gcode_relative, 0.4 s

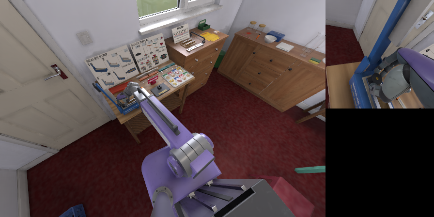R 636 217 89, -6 11 -99, 58 81 5, 24, tips 18 27 121, 24 65 122, 6 66 122, -8 30 72, -16 29 61. Base. Camera 19 142 831, 49 -23 -84, -43 -90 0

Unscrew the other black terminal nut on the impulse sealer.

G91 G1 X-0.1 Y0.4 Z-0.2 A0.0 B0.3 C-7.3 S32.1
M100 (thumb) -0.5 -2.6 0.2
M100 (index) -0.2 2.4 0.4
M100 (middle) 0.0 2.4 0.0
M100 (ring) 0.1 0.3 2.6
M100 (little) -0.3 0.0 1.7
